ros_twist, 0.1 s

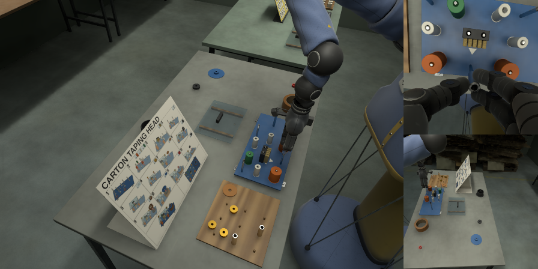R 503 55 137, 0 -4 -100, -27 -96 4, 2, tips 0 -13 176, 15 12 178, -15 11 178. Base. Camera 760 756 903, 5 -69 -73, -100 -8 0

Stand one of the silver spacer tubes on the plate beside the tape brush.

twist: {linear: {x: 0.003, y: 0.003, z: -0.037}, angular: {x: 0.00, y: 0.00, z: 0.00}}
gripper: {position: 0.000}
thumb: {thumb_x: 0.000, thumb_y: 0.000, thumb_z: 0.000}
index: {index_x: 0.000, index_y: 0.000, index_z: 0.000}
middle: {middle_x: 0.000, middle_y: 0.000, middle_z: 0.000}
cmd_vel: {linear: {x: 0.000, y: 0.000}, angular: {z: 0.00}}
